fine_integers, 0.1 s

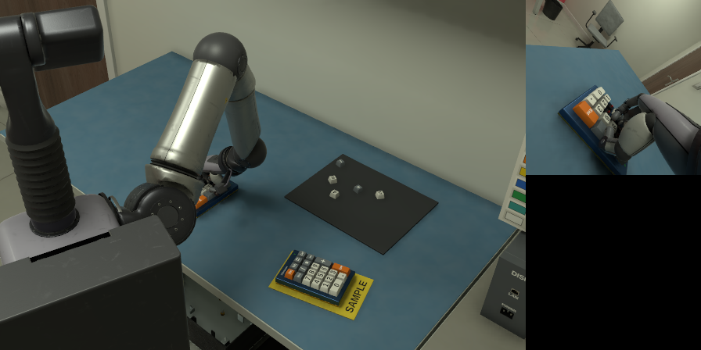R 381 -375 830, 13 5 -99, 92 37 14, 7, tips 14 26 89, 15 54 92, 6 37 62, -8 34 55. Base. Camera -682 65 1787, 68 -38 -62, -48 -88 1
38068,-37482,82989,17071,25334,1715,703,1404,2591,8883,1461,5427,9202,565,3682,6170,-841,3354,5504,0,0,0

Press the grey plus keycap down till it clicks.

37716,-39094,84403,17570,25093,1631,1168,1669,2165,9370,1411,5378,9140,565,3684,6126,-844,3366,5477,10,0,1
